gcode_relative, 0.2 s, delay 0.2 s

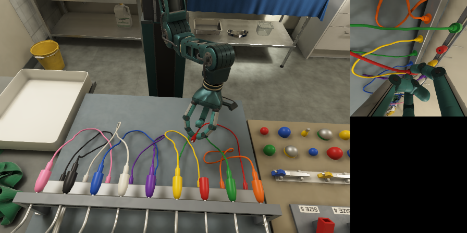R 536 137 999, 68 -27 -68, 62 -28 73, 21, tips 0 29 106, 11 6 149, -12 7 150. Base. Camera 876 67 1526, -61 0 -79, -3 100 3

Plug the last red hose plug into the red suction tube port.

G91 G1 X30.6 Y4.1 Z0.4 A0.6 B5.8 C6.7 S17.3
